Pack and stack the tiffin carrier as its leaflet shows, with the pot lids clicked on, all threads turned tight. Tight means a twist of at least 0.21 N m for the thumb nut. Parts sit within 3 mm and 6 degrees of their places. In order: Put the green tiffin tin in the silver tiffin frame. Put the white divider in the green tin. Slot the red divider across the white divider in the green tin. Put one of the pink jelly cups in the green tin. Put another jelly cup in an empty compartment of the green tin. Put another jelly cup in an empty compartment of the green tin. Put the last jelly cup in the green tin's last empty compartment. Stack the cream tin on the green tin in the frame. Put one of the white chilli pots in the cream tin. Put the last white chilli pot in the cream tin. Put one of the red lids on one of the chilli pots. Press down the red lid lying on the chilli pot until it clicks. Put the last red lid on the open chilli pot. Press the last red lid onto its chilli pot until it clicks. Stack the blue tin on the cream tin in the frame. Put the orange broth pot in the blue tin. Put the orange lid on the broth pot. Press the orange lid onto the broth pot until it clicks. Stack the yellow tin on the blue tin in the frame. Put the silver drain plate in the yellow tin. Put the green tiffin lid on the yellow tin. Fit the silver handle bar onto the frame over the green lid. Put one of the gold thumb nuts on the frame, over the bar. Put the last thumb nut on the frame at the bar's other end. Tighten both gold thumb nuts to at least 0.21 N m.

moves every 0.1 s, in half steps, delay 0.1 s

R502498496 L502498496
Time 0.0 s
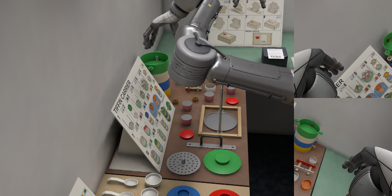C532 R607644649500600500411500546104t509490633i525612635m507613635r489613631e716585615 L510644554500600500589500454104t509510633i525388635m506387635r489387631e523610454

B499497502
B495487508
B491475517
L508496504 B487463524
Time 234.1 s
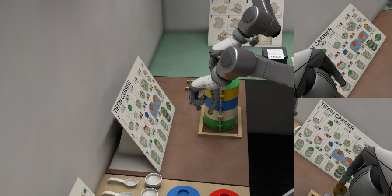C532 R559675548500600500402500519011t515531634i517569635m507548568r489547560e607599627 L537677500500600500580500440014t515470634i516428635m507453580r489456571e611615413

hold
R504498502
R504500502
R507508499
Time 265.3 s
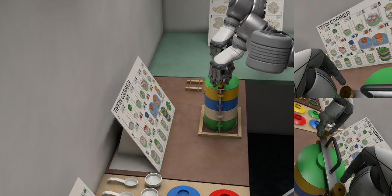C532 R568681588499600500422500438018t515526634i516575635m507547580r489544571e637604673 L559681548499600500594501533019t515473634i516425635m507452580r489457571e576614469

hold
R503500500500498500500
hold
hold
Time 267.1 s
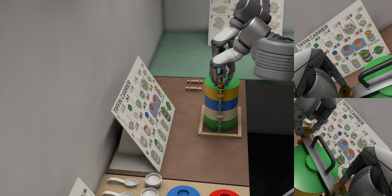C532 R569682588500600499401500487011t515532634i516570635m507547575r489544566e630606669 L559682548500600499598500479011t515469634i516432635m507453574r489457566e580617452

R500500497503596500500t502521494i504479493m500500497r500501497 L502500496503598500500t501481494i503519493m500500497r500499497
R503498497503596500500t502523492i504477492m500500497r500501497e438476411 L502498496503598500500t502478493i504521492m500500497r500499497
R502498499503596500500t502524492m500500497r500501497 L500498497502596499500t502476492i504523491m500500497
R502500499503592500500t502523492m500500497r500501498e450484414 L500498497502590499500t502477492m500499497r500499498
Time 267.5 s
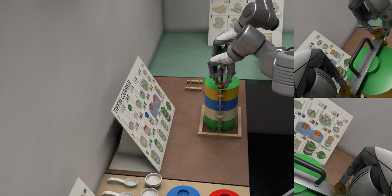C532 R569682588500600499416500554010t516532634i517569635m507547571r489545562e618602652 L560682548499600499559499419010t515468634i517432635m507453570r489455562e587616440

R502498499502586499500t502523492m500501498 L499498498502584499500t502477493
R502498499502560499500t502523492m500501498r500502499 L499498498502560499500t501477493m500499499r500498499
Rt502523492m500501499 Lt501478493i504524491
R502498499503506500500t502523492 L501498502502506499500t501477492
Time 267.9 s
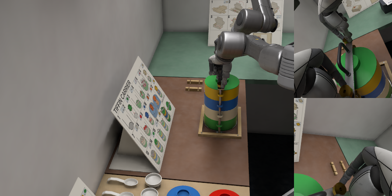C532 R569682588499600499452500588010t516532633i517569635m507548568r489546561e613600643 L559682548499600500514500401010t516468634i516432635m507452568r489454561e587612440

R503500500t502523492 Lt501477492
Rt502522492 Lt501477492
Rt501520493i503479492 L500498500t501479493i504521492
R501498502t500509498i501490498 Lt500491497i501510497
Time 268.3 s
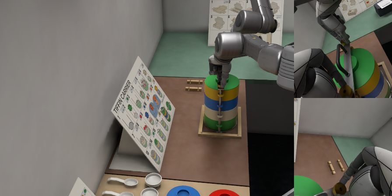C532 R569682588499600500454499589010t516532633i517569635m507548568r489547560e612600641 L560682548500600500511500401010t516468634i516432635m507452568r489453560e587613440

R500496503t500499500i501500500 L501496502t500501500i499500500
Ri500501500 Li500499500
R501498502i500501500
R503498500500474500500t500501500i500501500 L502498499498476501500t500500499i500499500
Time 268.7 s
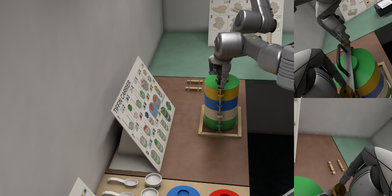C532 R568681588499600500454499589014t515529634i517570635m507548568r489547560e613600641 L559682548500600500511500401013t515470634i516430635m507452568r489453560e587613440

R503498500500438500500t500500499i500502500 L503500500500444500500t500501500i500499500e501514492
R504498502500414500500t500499500i500502500e538512572 L507498502500422500500t500503500i500498500e491536492
R505500503499400498500i500502500 L507498502500410500500i500498499
R504500502499392498500t500499500e560528598 L503498503501402502500
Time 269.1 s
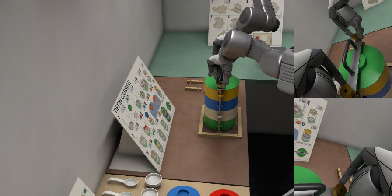C532 R568681588500600501419500558015t515529633i516572635m507548568r489547560e620602655 L559682547501600499552499414016t515472634i516428635m507452568r489453560e586617439

R503500503498390501500 L501500504501402502500i500499500m500501503r500501503
R504498505497392503500t500499500i500501500m500499505r500498505e570522582 L503498503500402503500m500501506r500502506
R503498503497390500500m500498508r500497507 L504498502498402501500i500499501m500500506r500503507
R501496502497396500500i500501500m499499509r500497507 L504498502498406501500m499500507r500502507e466480598
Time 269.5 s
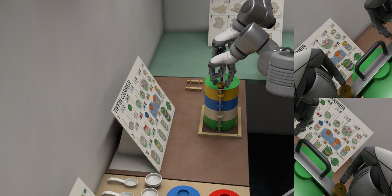C532 R568682588500600502402501482016t515528633i517573635m507547570r489546563e633605671 L559682548501600501595500470017t515473634i516426635m507453572r489455565e580618452

R500496500496412501500i500501500m499500507r500499506e531478513 L503498500498420501500m499500503r500501505e477468592
R502496499496424501500t500499500 L502498499496432501500m500500502
R500496497497438500500r500500503 L502498496497444500500m500500502
R499494496498466501500m500500502e496476483 L503498497497468500500r500500501
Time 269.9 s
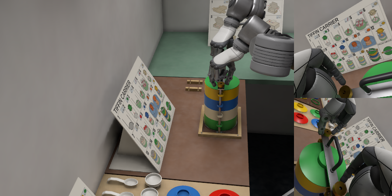C532 R569682588500600501431501427017t515527634i517575635m506547579r489544570e637599671 L559682548500600501596500526018t515473634i516425636m507453576r489456571e576614467

R500496497498488501500 L503498497497488500500m500500502
Rt500500501 L504498499498498501500m500500502
L503498500m500500502
hold
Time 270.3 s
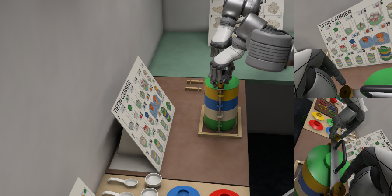C532 R568682588500600500439500421018t515527634i517575635m507546580r489544571e638598670 L559681548500600500594500535018t515473634i516425636m507453579r489456571e576613469

R503498497t500502500i499498500 Lt500499501i500503500
R503496495t501505500i500496500 L502498496t501497501i500506500
Rt501506500
Rt501505500i500495500 Lt501495500i500506500
